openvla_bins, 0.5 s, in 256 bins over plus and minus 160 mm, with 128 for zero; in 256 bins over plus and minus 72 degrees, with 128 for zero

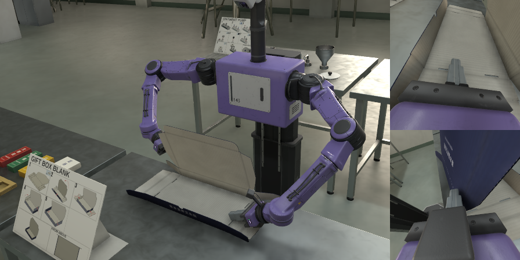R -62 119 1765, 67 59 -44, -72 38 -58, 0. L 139 310 1518, -69 20 69, 59 -38 71, 0. Base. Camera 1776, -8 -89 -44

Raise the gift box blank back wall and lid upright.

144 116 148 121 132 127 0 128 128 128 128 128 128 0 128 128 128
